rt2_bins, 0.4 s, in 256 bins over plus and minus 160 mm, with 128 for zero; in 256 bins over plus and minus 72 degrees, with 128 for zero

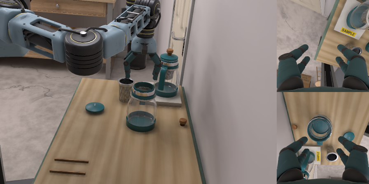R 487 -219 1048, 0 0 -100, -97 25 0, 76, tips 19 -46 131, 19 46 131, -19 46 131, -19 -46 131. L 530 119 1074, 0 0 -100, 6 -100 0, 72, tips 19 44 131, 19 -44 131, -19 -44 131, -19 44 131. Base. Camera 198 -1146 1474, 26 85 -46, 96 -25 7

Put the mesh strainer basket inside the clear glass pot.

0 121 207 101 129 128 128 87 128 130 128 128 126 128 128 126 128 128 130 128 128 129 128 128 128 128 91 128 128 128 128 128 128 128 128 128 128 128 128 128 128 128
